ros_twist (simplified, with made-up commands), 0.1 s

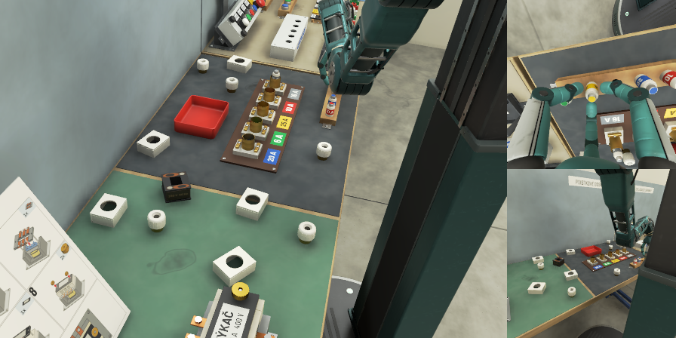R 2 -493 50, 0 -1 -100, 86 51 -1, 31, tips 0 -23 152, 21 12 152, -21 12 152. Base. Camera 423 771 749, -12 -77 -62, -99 10 8

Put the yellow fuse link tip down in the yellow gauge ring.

twist: {linear: {x: 0.000, y: 0.000, z: 0.000}, angular: {x: 0.00, y: 0.00, z: 0.00}}
gripper: {position: 0.010}
thumb: {thumb_x: 0.000, thumb_y: 0.016, thumb_z: 0.000}
index: {index_x: -0.014, index_y: -0.013, index_z: 0.000}
middle: {middle_x: 0.014, middle_y: -0.012, middle_z: 0.000}
cmd_vel: {linear: {x: 0.000, y: 0.000}, angular: {z: 0.00}}
